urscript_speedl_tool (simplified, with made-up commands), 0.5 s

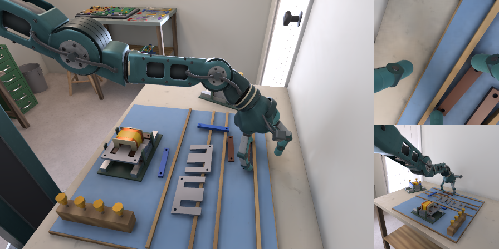R 176 417 386, 26 96 -6, -93 26 24, 86, tips 0 -40 152, 47 27 152, -51 29 152. Base. Camera 455, -2 64 77, 100 3 0

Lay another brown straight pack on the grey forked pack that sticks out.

speedl(in_tool([0.001, -0.006, -0.027, 0.00, 0.00, 0.00]), a=5)
rq_move(152)
set_thumb([0.000, 0.013, -0.004])
set_index([-0.022, -0.012, -0.010])
set_middle([0.022, -0.012, -0.008])
set_base([0.000, 0.000, 0.000])
